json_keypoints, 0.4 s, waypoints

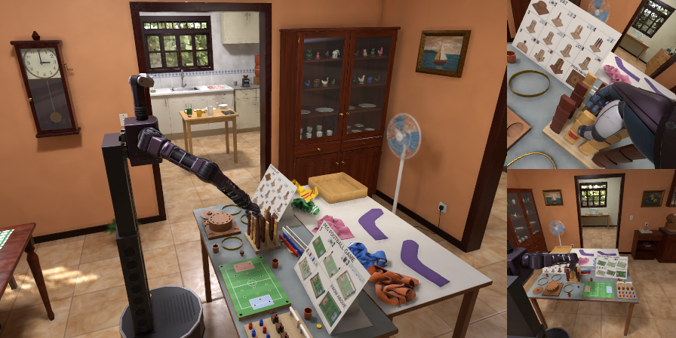R 557 -192 172, -4 25 -97, 99 13 0, 32, tips 13 17 104, 20 62 105, 5 61 106, -9 34 56, -18 33 50. Base. Camera 46 -1751 1127, 30 88 -38, 95 -33 -2
{"arm": {"points": [561.3, -222.7, 287.7, 531.2, -195.6, 171.8, 582.6, -188.6, 171.7], "thumb": [12.6, 16.9, 104.3], "index": [19.8, 61.6, 105.2], "middle": [5.2, 61.1, 105.6], "ring": [-8.6, 33.6, 55.8], "little": [-18.1, 33.2, 50.3]}, "base": [0.0, 0.0, 0.000]}

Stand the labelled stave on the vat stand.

{"arm": {"points": [561.2, -222.5, 279.7, 531.0, -195.6, 163.7, 582.8, -188.7, 163.7], "thumb": [12.7, 16.6, 104.5], "index": [19.8, 61.8, 105.3], "little": [-17.8, 32.8, 50.9]}, "base": [0.0, 0.3, 0.000]}
